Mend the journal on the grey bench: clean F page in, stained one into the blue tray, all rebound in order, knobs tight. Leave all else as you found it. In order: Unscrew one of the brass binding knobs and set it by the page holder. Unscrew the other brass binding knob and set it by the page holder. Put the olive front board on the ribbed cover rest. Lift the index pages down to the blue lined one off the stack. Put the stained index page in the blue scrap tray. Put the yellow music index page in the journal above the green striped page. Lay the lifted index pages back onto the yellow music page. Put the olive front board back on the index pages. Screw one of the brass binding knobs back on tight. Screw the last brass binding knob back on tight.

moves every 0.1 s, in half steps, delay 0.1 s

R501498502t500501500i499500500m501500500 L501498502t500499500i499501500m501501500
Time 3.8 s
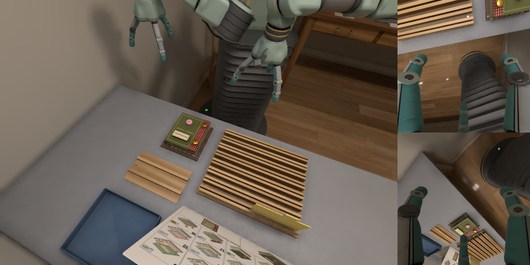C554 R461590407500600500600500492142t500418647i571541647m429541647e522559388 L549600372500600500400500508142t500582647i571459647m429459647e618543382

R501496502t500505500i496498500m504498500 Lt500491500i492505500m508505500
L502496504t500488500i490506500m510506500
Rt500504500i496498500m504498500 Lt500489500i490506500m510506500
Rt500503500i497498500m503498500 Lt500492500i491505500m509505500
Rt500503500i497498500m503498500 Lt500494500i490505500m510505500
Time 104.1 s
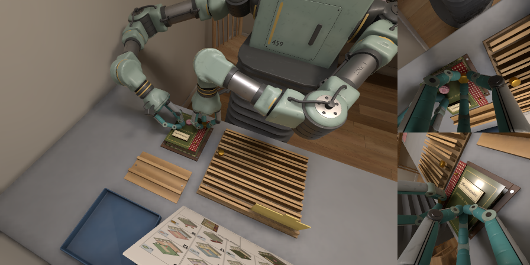C554 R483633354568567469439574527000t500491646i507503647m494503646e447588442 L505631353500600500591500459015t500515647i513492646m486493646e567580320

L503494501501642502500t500502500i503499500m498498500
L503494501501642502500t500503500i503498500m497498500
L502494499500642500500t500505499i504498500m496497500
L503496501500642500500m498498500
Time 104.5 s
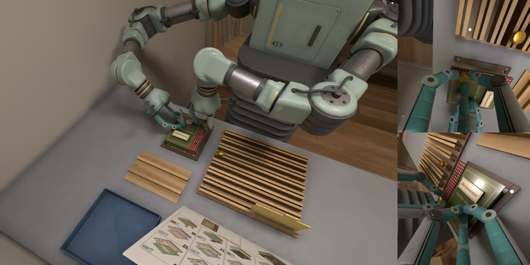C554 R483633354568567469439574527000t500491646i507502647m494503646e447588442 L505631353500600501520501402022t500519647i517490647m483491647e566573318

L503498501500642500500t500502499
L503498501501642502500e496472502
Re501502497 L503498501499642503500
L503496501499642503500
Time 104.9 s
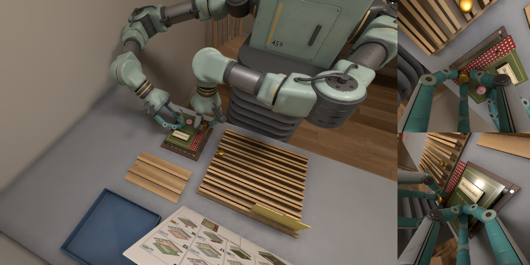C554 R483633354568567470439574527000t500491646i507503647m494503646e447588442 L505631353500600501438501421028t500522646i519489647m481489647e566566318

L504500500498642501500
L503494501500642500500
L503496501500642500500
L503498501500642500500
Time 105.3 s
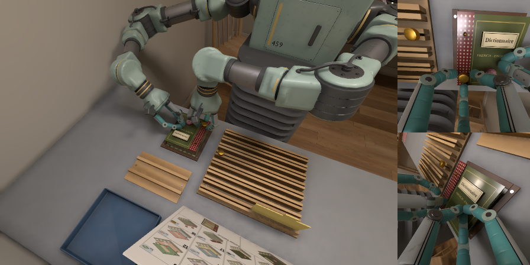C554 R483633354568567469439574527000t500491646i507502646m494502646e447588442 L505631353500600500400500496028t500522646i519489647m481489647e565560318

L503498501500642500500
L503496501500642500500
L503498501500634500500
L503500501501594502500
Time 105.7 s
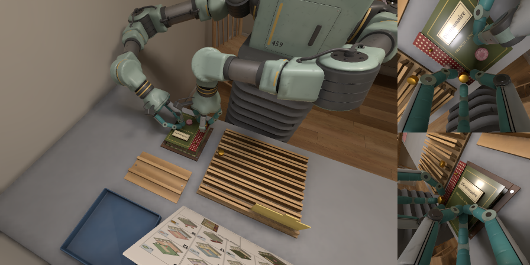C554 R483633354568567469439574527000t500491646i507502646m494503646e447588442 L505631353500600500425500566028t500522646i519489647m481489647e565555319

L503502501501548502500t500497500i496502500m504502500
Rm504499498 Lt500496500
L503500501500502500500t500496500i495502500m504502500
L503498501t500496500i495503500m504502500
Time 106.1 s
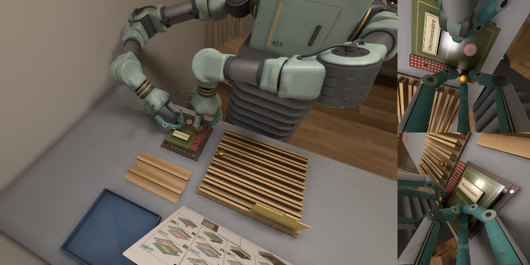C554 R483633354568567469439574527000t500491646i507502647m494503646e447588442 L505631353500600501458499591022t500519646i516491647m484491647e564553319

Lt500496500i495503500m505503500
Lt500496501i499500500m500500499
Lt500497499i495503497m505503497
Lt500493496i490506494m511506494
L503498501500492500500t500490494i485509491m515509492
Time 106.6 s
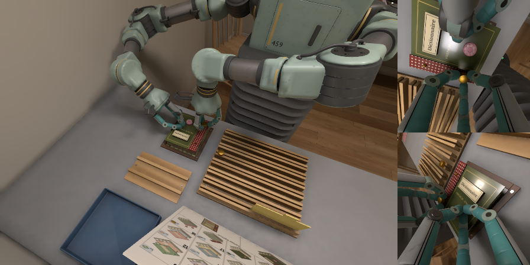C554 R483633354568567469439574527000t500491646i507502647m494503646e447588442 L505631353500600501458499591017t500516647i514492647m485491647e564553320

L503498501500452500500i486508492e501518497
L503496501500406500500
L503496501500372500500
L503496501500360500500m513508493
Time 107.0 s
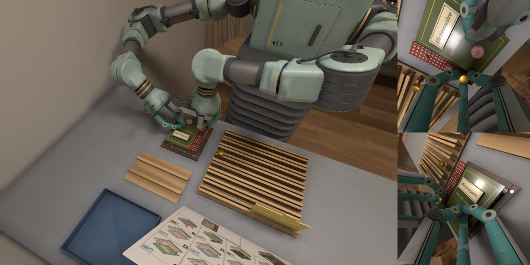C554 R483633354568567469439574527000t500491646i507503647m494503646e447588442 L505631353500600501430499571015t500516646i513493646m486492646e565555319

L503496501500358500500
L503496501500358500500
L503496501500358500500
Re500502496 L503498501499356498500e500536500
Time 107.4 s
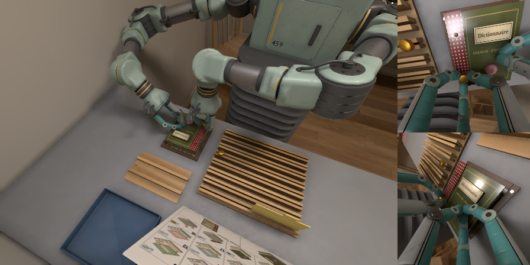C554 R483633354568567469439574527000t500491646i507503647m494503646e447588442 L505631353500600501400500493015t500516646i513493646m486492646e565559318

L503496501499356498500
L503496501500356500500
L503496501500358500500
L503498501500358500500i486506493
